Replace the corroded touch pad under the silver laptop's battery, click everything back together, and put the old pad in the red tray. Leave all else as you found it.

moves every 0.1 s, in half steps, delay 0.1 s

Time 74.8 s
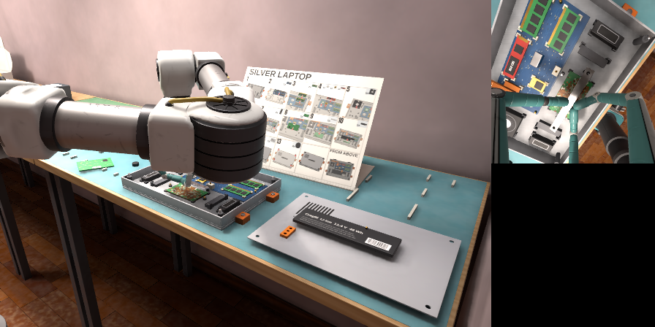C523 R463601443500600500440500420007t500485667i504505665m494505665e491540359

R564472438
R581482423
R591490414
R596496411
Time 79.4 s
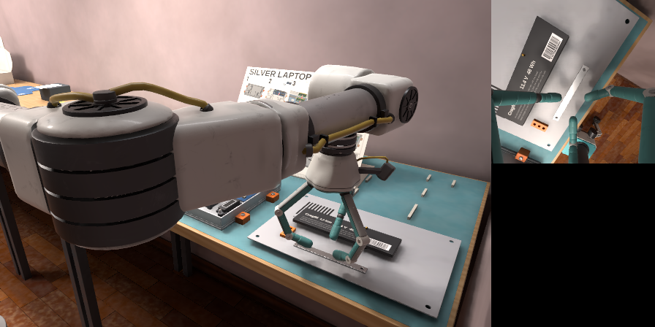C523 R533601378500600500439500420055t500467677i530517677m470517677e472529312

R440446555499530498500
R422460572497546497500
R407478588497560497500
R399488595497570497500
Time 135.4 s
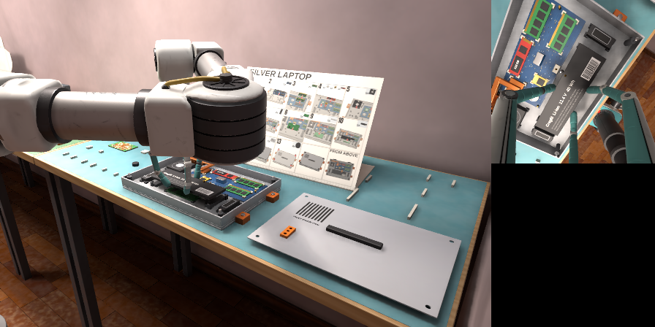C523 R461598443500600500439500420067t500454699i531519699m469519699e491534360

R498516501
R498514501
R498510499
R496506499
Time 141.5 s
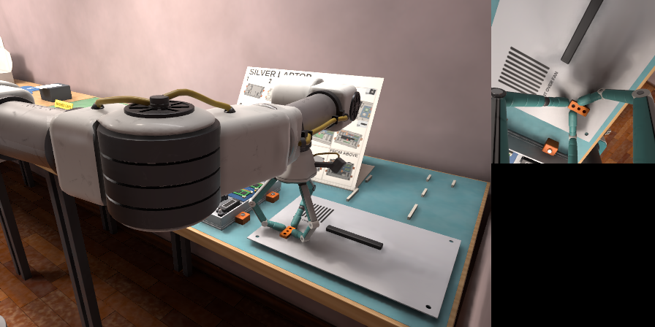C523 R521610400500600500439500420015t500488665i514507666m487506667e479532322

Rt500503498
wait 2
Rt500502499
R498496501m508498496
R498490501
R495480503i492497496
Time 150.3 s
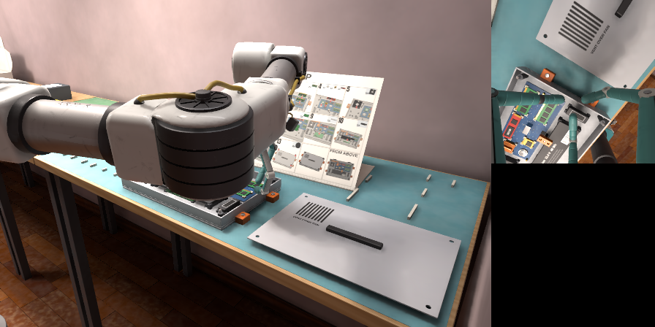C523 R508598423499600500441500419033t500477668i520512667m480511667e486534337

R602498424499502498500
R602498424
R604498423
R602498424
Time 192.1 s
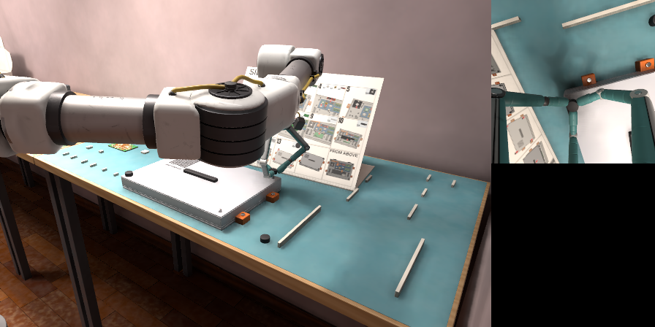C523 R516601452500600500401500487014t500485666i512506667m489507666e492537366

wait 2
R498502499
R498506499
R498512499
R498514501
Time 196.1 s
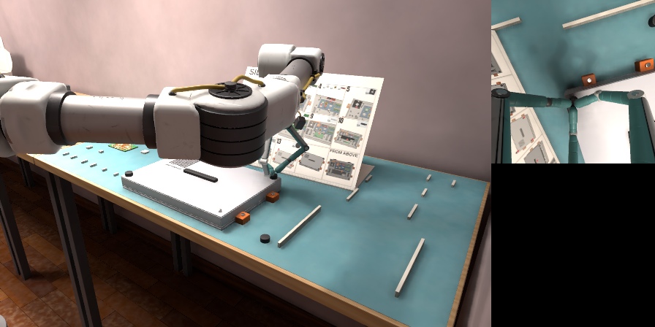C523 R517600452500600500401500487008t500489667i509505667m491505667e492537366

R496512499
R496514499
R496518499
R496522499t500499502
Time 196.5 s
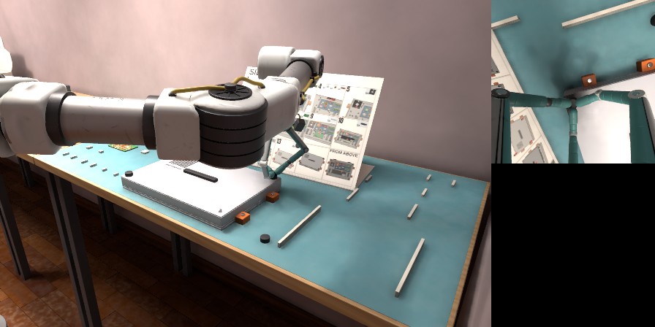C523 R517602452500600501401500487008t500490666i509505667m491506667e492537366

R498526499i500500501
R496526499t500500501i498499500m502499500
Rt500503499i495497498m505497498
R496526499t500506498i491495496m509494496
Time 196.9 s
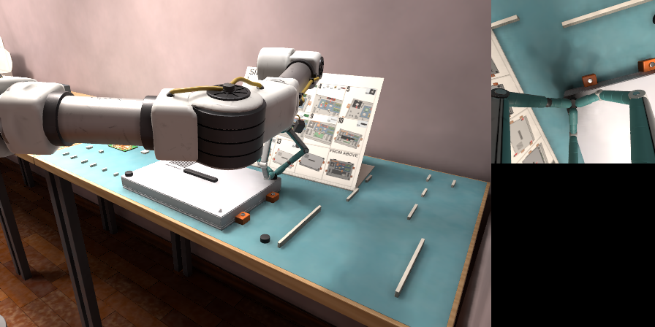C523 R517602452500600501401501487008t500490665i509505666m491505666e492538366

Rt500509496i488493494m512493494
Rt500506499i491496497
Rt500503501i494497499m506497499
R499518496t500501502i496498501m504498500
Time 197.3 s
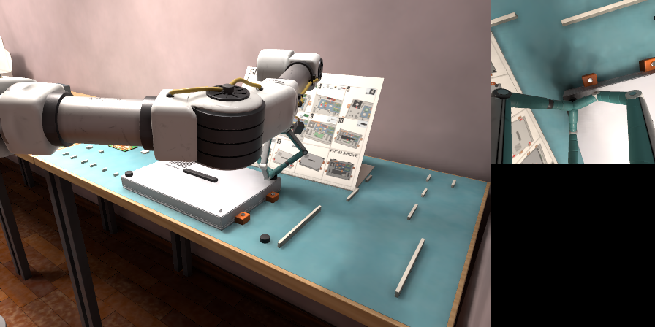C523 R516603452500600501401500487000t500495662i505502662m495503663e492538366

R498510492t500497503i500501502m500500502
R496502486t500489505i507505504m492505504
R494486470498496501500t500484506i513508505m487508505
R491470451498492501500t500484506i513508505m486509505
R486466425500484500500t500487504i509505502m489507503
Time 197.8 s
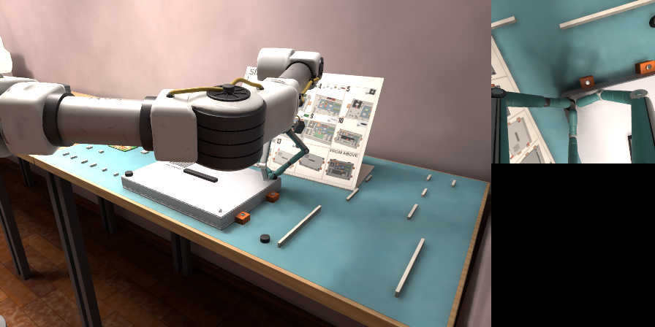C523 R516601448500600500401500485025t500480667i516509667m484509667e491537363

R483468403500474500500t500497500i503502500m496502500
R478480386500466500500t500501500m500500499
R478490378500460500500
R478494376500458500500
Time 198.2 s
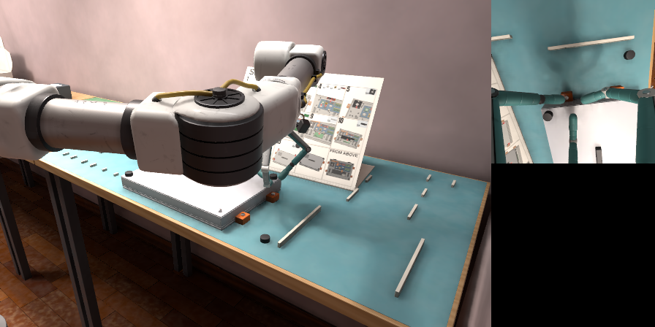C523 R513598430500600500406500467031t500478668i519511667m480511667e488535345

R478496378498458501500
R477502382498460501500
R479512390498464501500
R483528405500474500500
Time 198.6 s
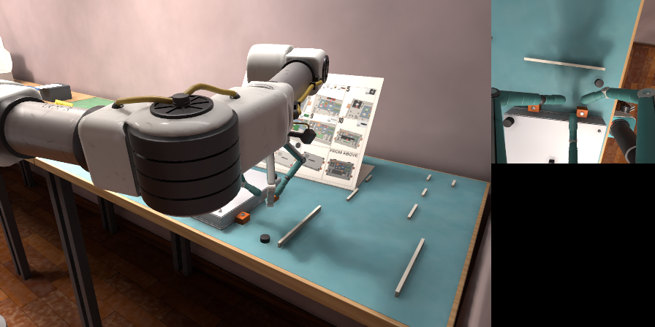C523 R510598409501600500416501445031t500478668i519511667m481511667e481532325

R486542423501482502500
R489548451
R494546470
R495534487
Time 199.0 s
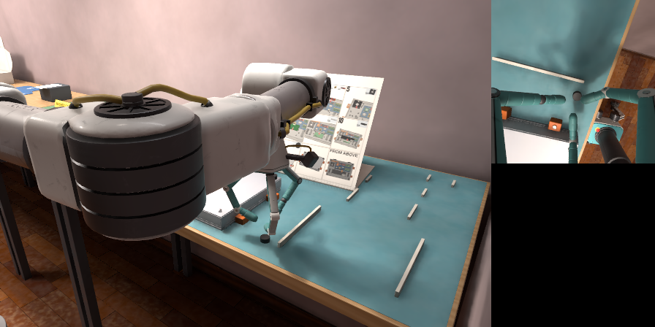C523 R508606399500600501421500439031t500478668i519511667m481511667e475530316

R497522495
hold
hold
hold
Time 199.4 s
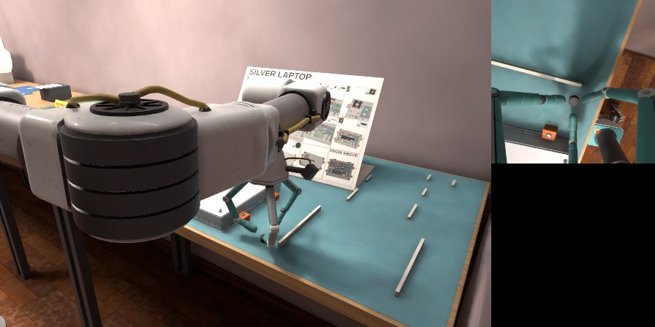C523 R508609398500600501421500439031t500478668i519511667m481511667e475530315

hold
R497502497
R498508494
R498514494
R499516496
R498514499
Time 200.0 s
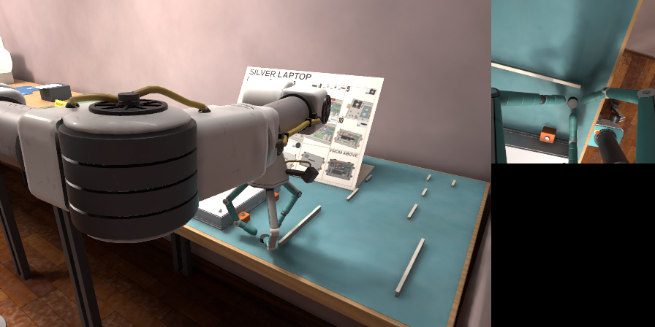C523 R508611397500600500421500439031t500478668i519511667m481511667e474530315

R498510499
hold
hold
hold
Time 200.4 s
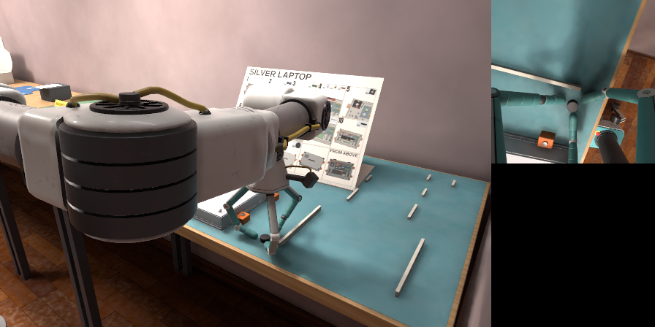C523 R509613397500600501421500439031t500479667i519511667m481511667e474530315

Rt500505500i496497500m504498500
hold
R496502499498500501500i496498500m504498500
Rt500504500i496498500m504498500
Rt500504501i496498501m504498501
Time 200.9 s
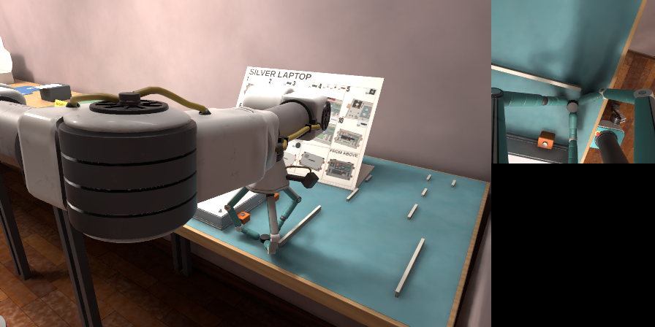C523 R509613397500600500421500439021t500483667i515509667m485509667e475530315

Rt500504501i496498501m504498501
Rt500500501i499499499m501499499
Rt500502498i496498497m504497497
Rt500505496i493496495m507495495
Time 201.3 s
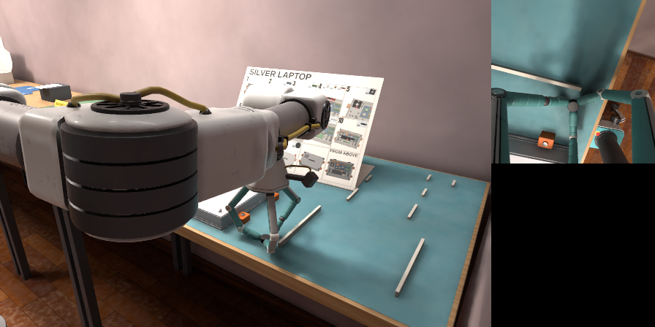C523 R509613397500600500421500439017t500485667i513507668m487508668e475531315

Rt500506496i492495495m508495495
hold
hold
Rt500505498
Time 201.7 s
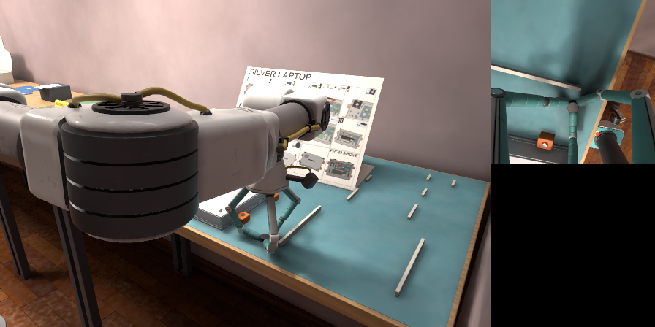C523 R509613397500600500421500439014t500486665i512507666m488507666e475531315

R498496501
R496486501
R492474502
R485450506
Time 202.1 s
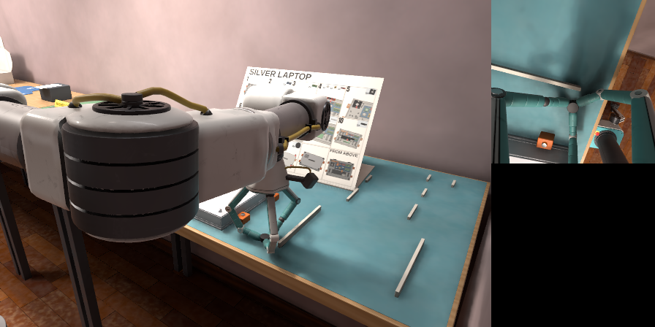C523 R508612397500600500421500439014t500486666i512506666m488507666e475530315

R474432513
R459426523
R441434534
R420456548
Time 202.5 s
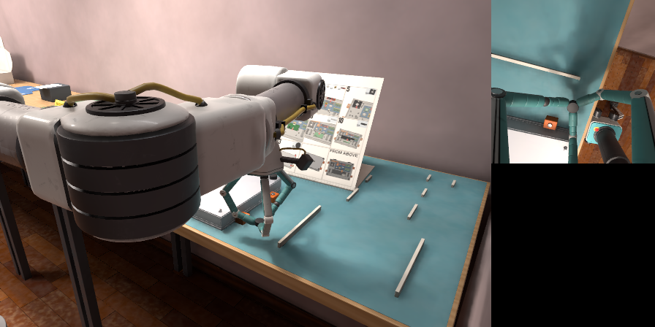C523 R504602400500600500421500439014t500486666i512506666m488507666e475530316

R407476555
R412496552
R430508539
R457514524
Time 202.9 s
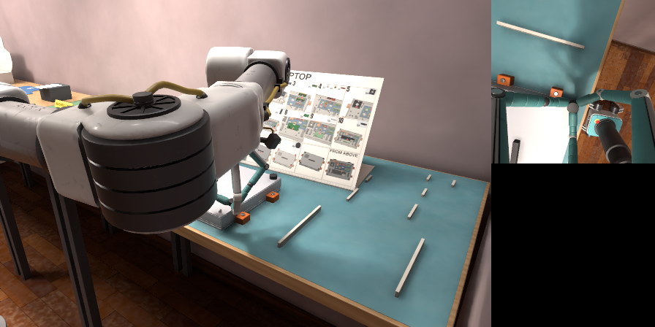C523 R490598409500600500421500439014t500486666i512506666m488507666e479532322

R478514510
hold
hold
hold
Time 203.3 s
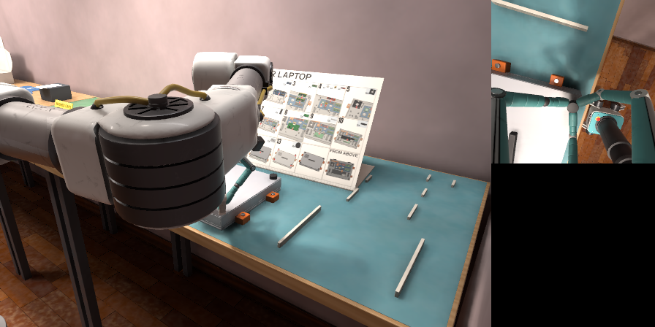C523 R486601411500600500421500439014t500486666i512506666m488507666e479532322

hold
R496502501
R496506501
R496512501
R496514501
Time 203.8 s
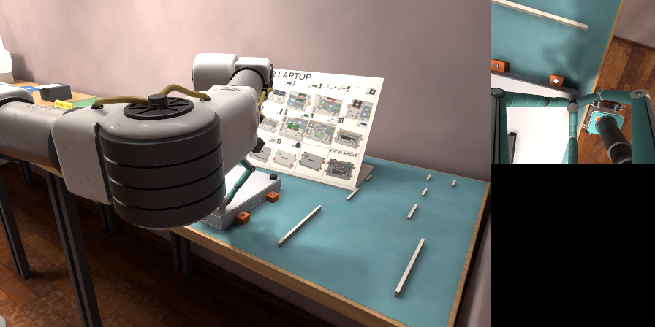C523 R486602411500600500421500439014t500486666i512506666m488507666e479532323

R498514501
R498510501
Ri494496498
hold
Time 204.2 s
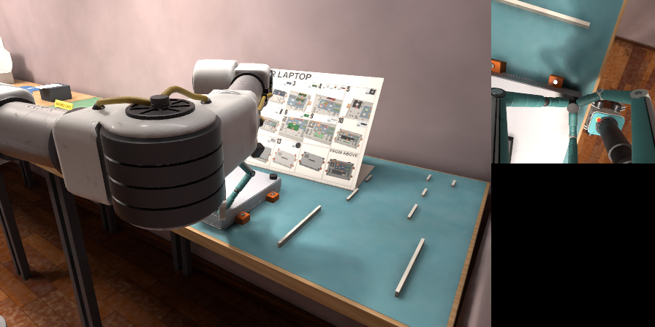C523 R486604411500600500421500439014t500486666i512506666m488507666e479532323

R496500499
hold
hold
R498498499t500503499i497498498m504498498
Rt500501500i499500500m501500500
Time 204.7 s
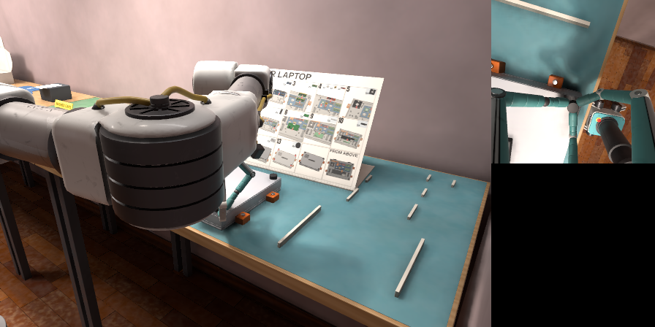C523 R486604411500600500421500439014t500486665i512506666m488507666e479532322

R499498498t500499500i501501500m499500500
Rt500498500i501501500m498500500
R498498499t500497500i502501500m498501500
R498496499t500497500i503501500m498501500
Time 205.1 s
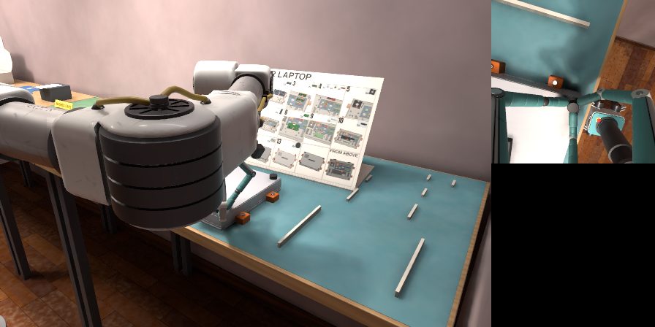C523 R486604411500600500421500439018t500485665i513507667m486508667e479532322

Rt500496500i503501500m498502500
R498494499
R496486501t500499501i502502500m498501500
R496480501i502502501
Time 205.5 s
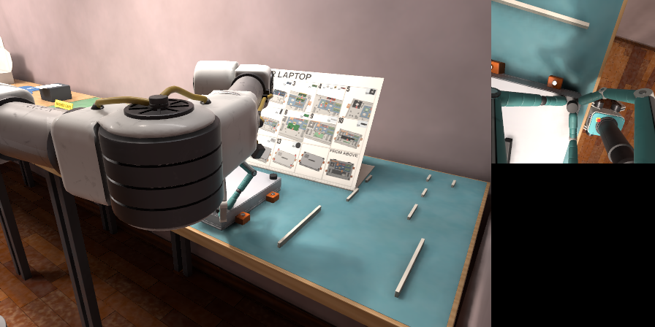C523 R486604411500600500421500439025t500481666i516508667m484510667e479532322

R496476501t500499502m499500501
R497480503t500499501
R497486503
R496492501
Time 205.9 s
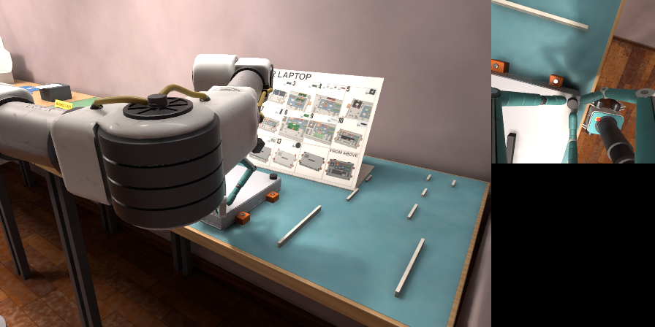C523 R486601411500600500421500439027t500480667i518510667m482510667e479532323

hold
hold
hold
Rt500503500i497499500m503499500
Rt500505500i496498500m504498500
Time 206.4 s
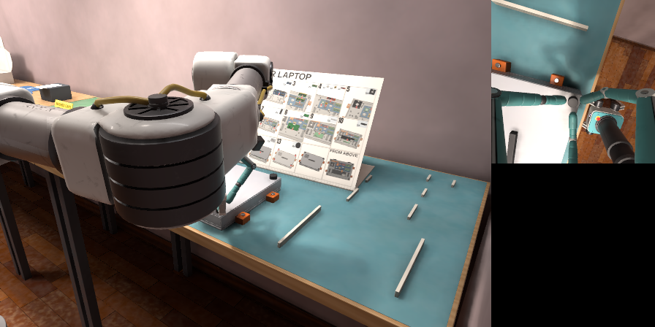C523 R486600411500600500421500439026t500480667i517510667m483510668e479532323

Rt500505500i496498500m504498500
Rt500505500i496497500m504497500
Rt500505500i496497500m504497500
Rt500501500i499499500m501499500
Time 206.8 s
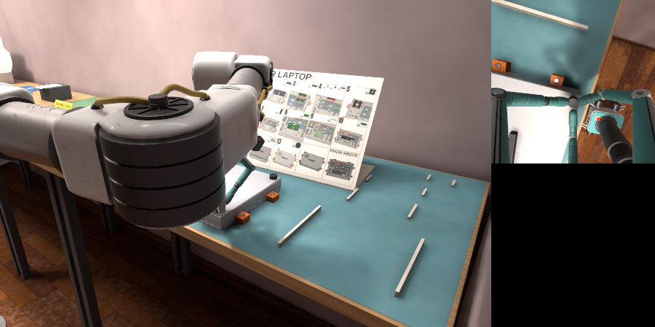C523 R486600411500600500421500439013t500488667i512507667m488506667e479532323

Rt500506497i493496496m507496496
Rt500501500i498499500m501500500
Rt500504498i495497498m505497498
R496500499t500498502i502501502m498501502
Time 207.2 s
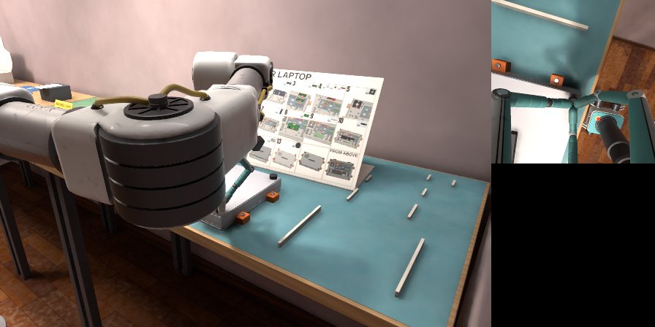C523 R486600411500600500421500439005t500491666i508504666m492504666e479532323

R496506499
R496512499
R498516499i501501501m499501501
R498518499
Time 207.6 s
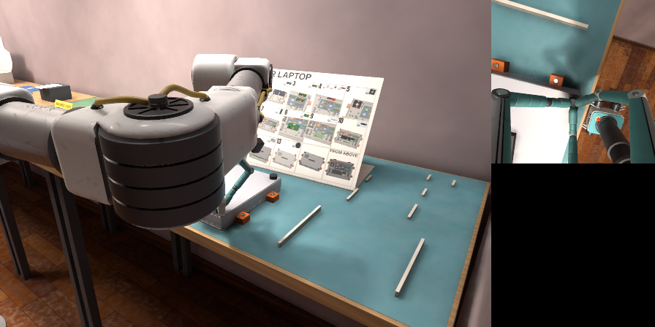C523 R486602411500600500421500439007t500490666i509505667m491505667e479532322

R498524499t500498502
R498526499
R496526499
R496526499t500499502i498499500m502499500
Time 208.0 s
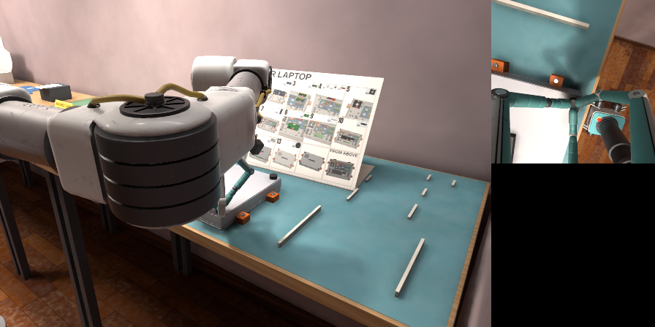C523 R486602411500600501421501439007t500491664i509505665m491505666e479532322

Rt500503500i494496498m506496498
Rt500507497i489494495m511494495
R495524497t500511495i485491492m515491492
Rt500508497i489494495m511493495
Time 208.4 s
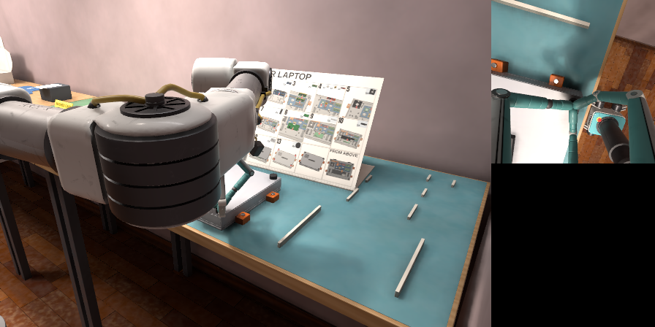C523 R485603411500600501421500439000t500495661i505502661m495502661e479532322

R497518497t500505499i491496497m509495497
R497510497t500499502i497499501m503499501
R497502497t500487505i508506504m491506504
R497488497500502500500t500479507i517511506m483510506
R498474499500506500500t500478507i517511506m481512506
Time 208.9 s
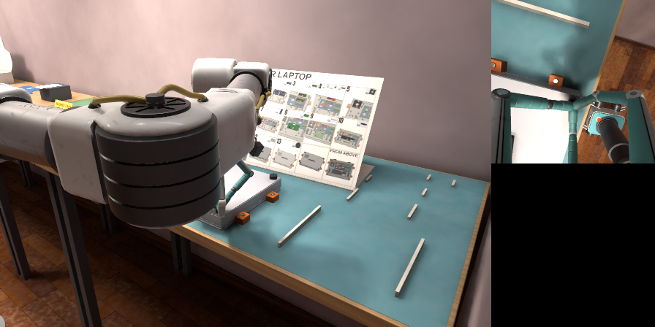C523 R485603411500600500421500439004t500491661i507504662m493504662e479532322

R498464501500520500500t500483505i514508504m484510504
R496458501500534500500t500496501i504503501m495503501
R496462499500552500500t500501500i501500500m500499500
R496468499500562500500m502498500
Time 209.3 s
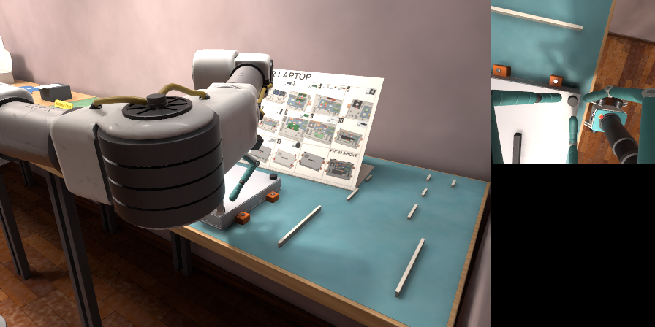C523 R486598411500600500413500450044t500471668i524514668m475515668e479532322

R496474499500566500500
R498478501499564498500
R498482501500552500500t500501500
R496486501498538501500
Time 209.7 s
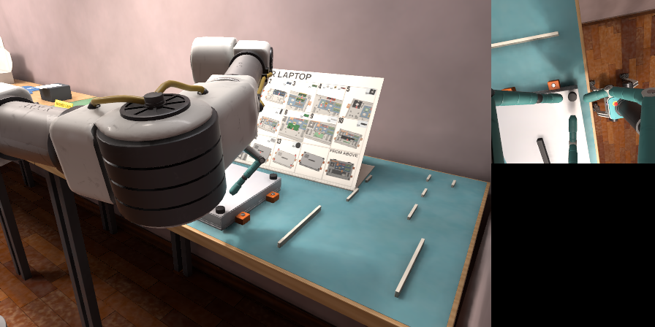C523 R486593411500600500401500487041t500473668i523513667m477513668e479532323

R496490501500522500500
R496494501
hold
R498498499
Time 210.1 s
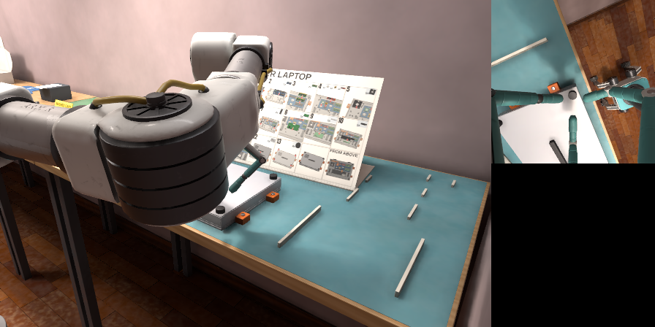C523 R485592411500600500400500500040t500474668i523513667m477513668e480532323

hold
hold
hold
B502503501
B506513503
